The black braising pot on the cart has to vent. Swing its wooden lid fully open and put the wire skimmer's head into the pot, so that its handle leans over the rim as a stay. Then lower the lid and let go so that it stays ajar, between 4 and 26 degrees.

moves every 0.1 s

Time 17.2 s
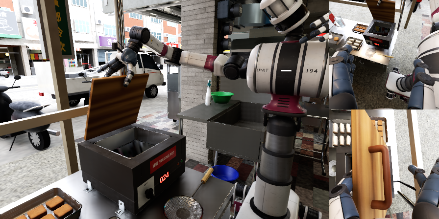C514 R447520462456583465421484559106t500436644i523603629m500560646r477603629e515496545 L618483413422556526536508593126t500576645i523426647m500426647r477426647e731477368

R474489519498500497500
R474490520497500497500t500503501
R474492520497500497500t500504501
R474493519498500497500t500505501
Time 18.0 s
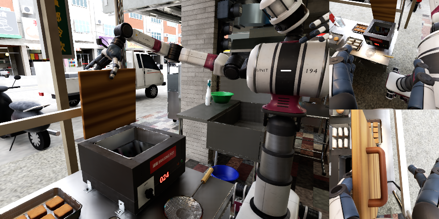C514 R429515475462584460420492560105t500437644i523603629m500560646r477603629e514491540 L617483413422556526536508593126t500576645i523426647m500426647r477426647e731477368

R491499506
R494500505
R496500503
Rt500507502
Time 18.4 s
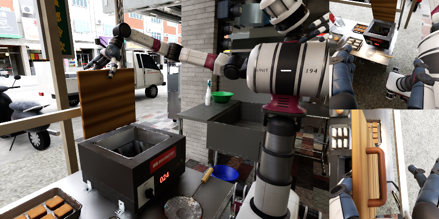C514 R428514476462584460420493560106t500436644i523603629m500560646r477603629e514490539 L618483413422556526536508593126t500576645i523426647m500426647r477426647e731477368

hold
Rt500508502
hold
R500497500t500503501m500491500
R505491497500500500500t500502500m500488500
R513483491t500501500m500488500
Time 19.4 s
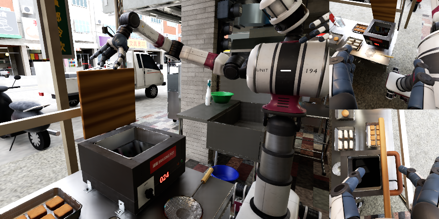C514 R440503467460583461421490560071t500449646i523600631m500538647r477600631e516486541 L617483413422557526536508593126t500576645i523426647m500426647r477426647e731477368

R544488471t500503499
R545496470499499500500
R546500470498499499500m500502500
R545506471
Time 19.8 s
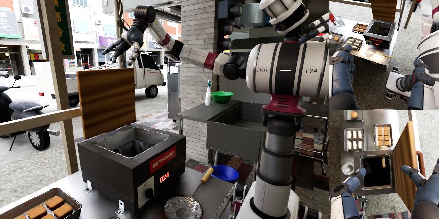C514 R459500455460583461421490560076t500451645i523603629m500545647r477603629e516486541 L617483413422557526536508593126t500576645i523426647m500426647r477426647e731477368

R543514472498499499500
R541522473t500501500
R539528474498499499500
R537533476497499499500
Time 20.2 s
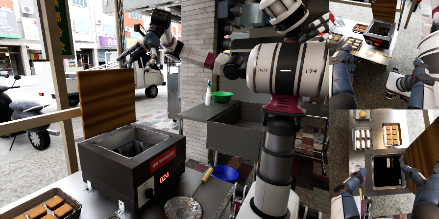C514 R477508443460582459420491560076t500452645i523603629m500546647r477603629e515487540 L617483413422557526536508593126t500576645i523426647m500426647r477426647e731477368

R534537478497499499500
R533539479497499499500
R532539479497499500500
R532538479497499500500
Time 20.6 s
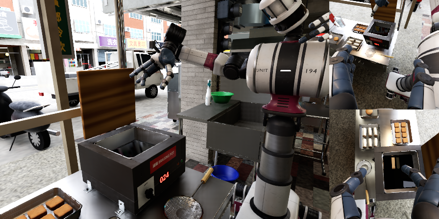C514 R491524433460580455420494560076t500452645i523603629m500546647r477603629e514488538 L617483413422557526536508593126t500576645i523426647m500426647r477426647e731477368

R533538479497499499500
R533538479497499499500
R533538479497499500500
R532538479497499500500
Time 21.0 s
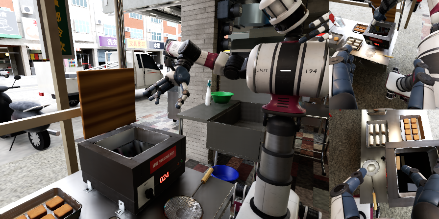C514 R505540424461578452419496559076t500452645i523603629m500546647r477603629e512485530 L617483413422557526536508593126t500576645i523426647m500426647r477426647e731477368

R532538479
R533539480498499500500
R533539480497499500500
R532539483497499499500
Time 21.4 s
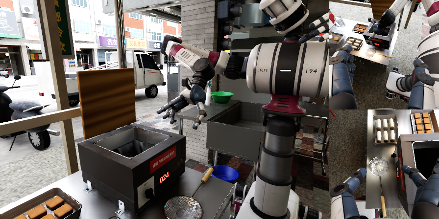C514 R519557415461576449419498558076t500452645i523603629m500546647r477603629e509483511 L617483413422557526536508593126t500576645i523426647m500426647r477426647e731477368

R531541489497499499500
R530543499497499500500
R528544509e495532473
R524544518498499500500
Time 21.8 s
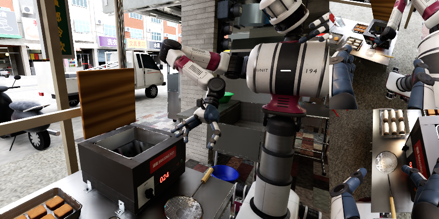C514 R532575414461575446418500558076t500452645i523603629m500546647r477603629e507492496 L617483413422557526536508593126t500576645i523426647m500426647r477426647e731477368

R520543525
R519542529499499501500
R518542530
R518542530499500501500
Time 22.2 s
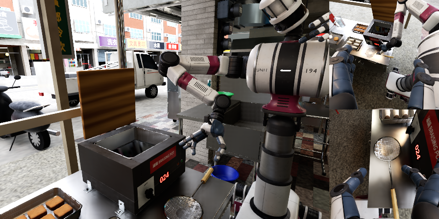C514 R540593425461573444418500557076t500452645i523603629m500546647r477603629e506508492 L617483413422557526536508593126t500576645i523426647m500426647r477426647e731477368

R518541531
R517539529499499500500
R515535526
R512528521
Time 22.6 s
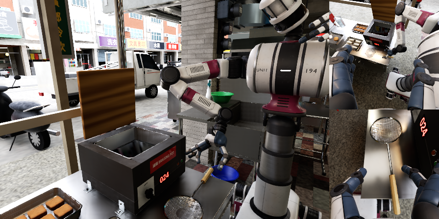C514 R547608436461572443417500556076t500452645i523603629m500546647r477603629e507524491 L617483413422557526536508593126t500576645i523426647m500426647r477426647e731477368

R509521515500500500500
R505513509
R502506504
hold
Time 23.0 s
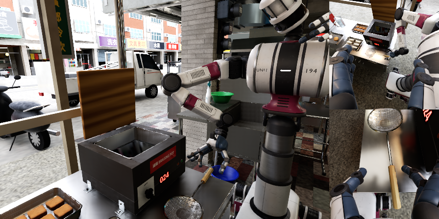C514 R550616441461572443417500556076t500452645i523603629m500546647r477603629e508530490 L617483413422557526536508593126t500576645i523426647m500426647r477426647e731477368

hold
R498506499t500504500m500496500
R496514499t500511500m500488500
R494520499500501501500t500511500e503512500
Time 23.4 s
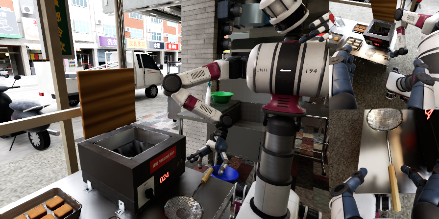C514 R549619441461572443417500556069t500455645i523603629m500542647r477603629e508531490 L617483413422557526536508593126t500576645i523426647m500426647r477426647e731477368

R494523499t500511500m500488500
R496522499500501500500t500511500m500488500
R497520500t500512500m500488500
R499516500t500512500m500488500
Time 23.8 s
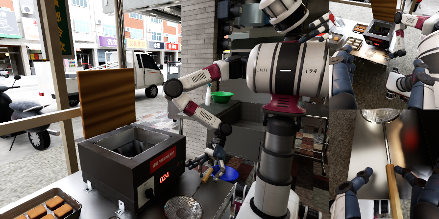C514 R547628441460572443418500557042t500468645i523603629m500527647r477603629e510537489 L617483413422557526536508593126t500576645i523426647m500426647r477426647e731477368

R499512500t500512500m500487500
R499508500t500512500m500502500
R500506500t500512500
Rt500506498i500498501m500489496r500498501
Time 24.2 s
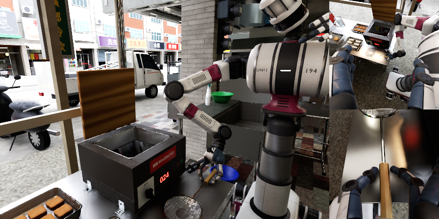C514 R547631441460572443418500557025t500480645i523603629m500523647r477603629e511539489 L617483413422557526536508593126t500576645i523426647m500426647r477426647e731477368

Rt500512494i500496504m500473490r500496504
Rt500518490i500494505m500462482r500494505
R499503501t500522489i500494505m500465482r500494505
Rt500523489i500494505m500467483r500494505
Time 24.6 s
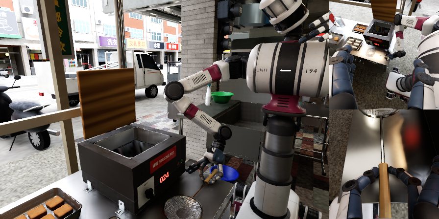C514 R547632441460572443418500558015t500481644i523597634m500514645r477601630e511539488 L617483413422557526536508593126t500576645i523426647m500426647r477426647e731477368

Rt500522490i500494505m500468483r500494505
R499504501i500493505r500494505
hold
hold
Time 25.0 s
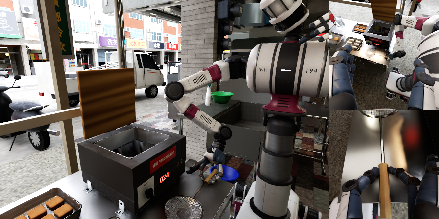C514 R547632441459572443418499558015t500481644i523589640m500514646r477601631e511539488 L618483413422556526536508593126t500576645i523426647m500426647r477426647e731477368

Ri500496502m500468482
Ri500496502
Ri500496502
Ri500495503
hold
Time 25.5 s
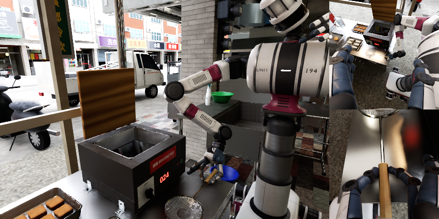C514 R547632441459572443418499558015t500481644i523584642m500514645r477601631e511539488 L618483413422556526536508593126t500576645i523426647m500426647r477426647e731477368

hold
R501497500499500500500
R502489499498500501500
R502477495496500501500t500523489r500494505
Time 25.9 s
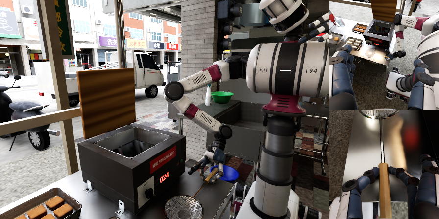C514 R547630441459571443418499558015t500481644i523581644m500514645r477597634e511539488 L617483413422557526536508593126t500576645i523426647m500426647r477426647e731477368

R502468492496500502500t500518493m500475488r500493505
R499458486496500503500t500511496i500499500m500483493r500493505
R495453480496500503500t500512496m500482493r500493504
R489453475497500502500t500515494m500479490r500494504
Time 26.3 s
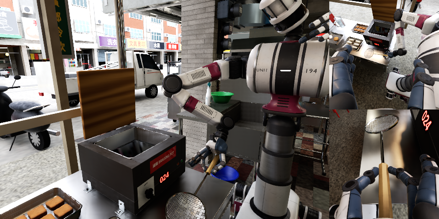C514 R547616436457567439418500558015t500481644i523580644m500514646r477590639e508530488 L617483413422557526536508593126t500576645i523426647m500426647r477426647e731477368

R484455471498500502500t500517493i500498500m500475488r500495503
R480457469498500501500t500519492i500498501m500472486r500495503e494464508
R478459469t500521490i500498501m500469483r500498501
R477458472t500522490m500468482r500499501
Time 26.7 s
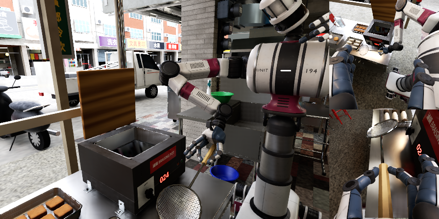C514 R539595422456565438418500558014t500482644i523578645m500514646r477584643e506514491 L617483413422556526536508593126t500576645i523426647m500426647r477426647e731477368

R477455475500500500500r500499500
R478452479501500500500r500499500
R479450484501501499500r500502499
R479449490501501499500r500499500
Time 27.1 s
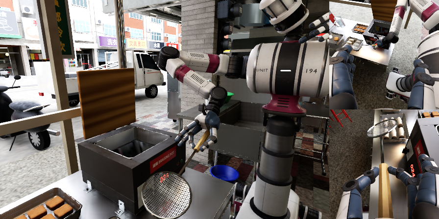C514 R529575413456566439419500558014t500482644i523578645m500514645r477584643e506497498 L617483413422556526536508593126t500576645i523426647m500426647r477426647e731477368

R479449496502501499500e504469532
R477450506503501498500r500500499e506476541
R475453515505500498500r500498501e507482549
R474461527506500498500r500496502
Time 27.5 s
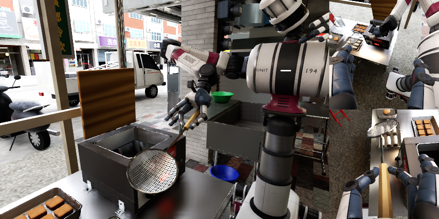C514 R521556414458569442419500559014t500482644i523578645m500514645r477582643e509486515 L617483413422556526536508593126t500576645i523426647m500426647r477426647e731477368

R473469536506500497500
R474477542506500497500
R474484546507500497500
R474488548507500497500
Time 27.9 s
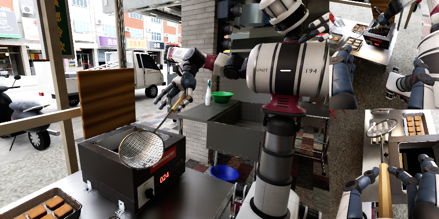C514 R509543433462577449418498558014t500482644i523578645m500514645r477578645e513494540 L617483413422556526536508593126t500576645i523426647m500426647r477426647e731477368

R475489549507500498500
R475489549508500498500
R475489549508500497500
R474489549508500497500e513532516
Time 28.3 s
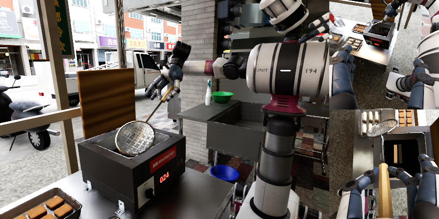C514 R499537453467583455418497556014t500482644i523578645m500514645r477578645e520515554 L617483413422556526536508593126t500576645i523426647m500426647r477426647e731477368

R474489549508501497500e512520513
R476489546508501498500e510511511
R479490541507501498500
R483493533506501499500
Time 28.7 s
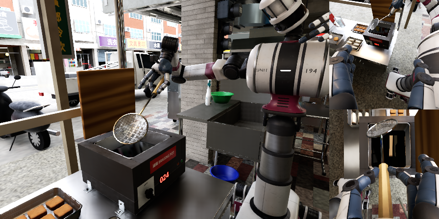C514 R489533473471588463417496556014t500482644i523578645m500514645r477578645e524523560 L617483413422556526536508593126t500576645i523426647m500426647r477426647e731477368

R487495523505501499500
R493498513
hold
hold
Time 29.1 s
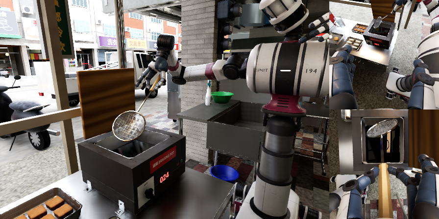C514 R486531479472590467417494556014t500482644i523578645m500514645r477578645e525524560 L617483413422557526536508593126t500576645i523426647m500426647r477426647e731477368

hold
R500508500
R500519501501500501500
R501531501500499501500
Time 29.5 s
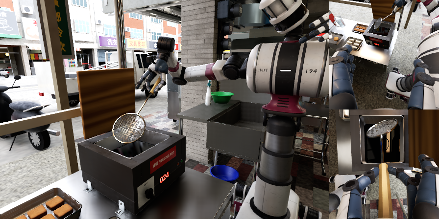C514 R486535479471590468417493556014t500482644i523578645m500514645r477578645e526526561 L617483413422557526536508593126t500576645i523426647m500426647r477426647e731477368

R501539501
R501543502499499502500
R501543501
R501542500498500502500
